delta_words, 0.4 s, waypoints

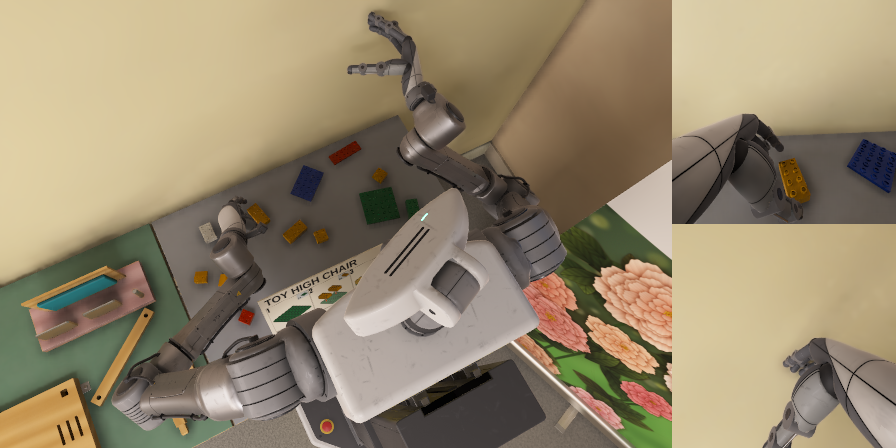R 89 859 689, -93 2 36, 36 -7 93, 104, tips 9 -10 133, 25 112 135, 7 113 135, -11 113 131. L -177 1290 472, 41 84 35, 65 0 -76, 51, tips 11 -5 134, 16 -98 136, 7 -47 80, -11 -44 71. Base. Camera 1335, 3 94 33, 100 -4 0

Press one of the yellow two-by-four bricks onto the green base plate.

R right 0 tipaway 0 L right 8 down 21 away 8 ccw 1 close 1t500500500i500500500m500499500r499500500 B500500500
